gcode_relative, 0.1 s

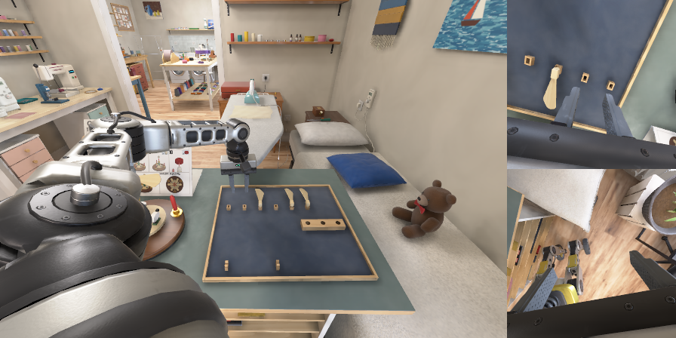R 300 -320 454, 0 0 -100, 0 -100 0, 110. L 402 504 100, -3 -4 -100, -82 57 0, 36. Base. Head 50 34. Camera 97 68 539, 53 63 -56, 77 -64 0

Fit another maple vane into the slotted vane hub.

T2 G91 G1 X16.1 Y-9.6 Z-9.3 A-0.3 B-0.3 C-1.3 S35.5
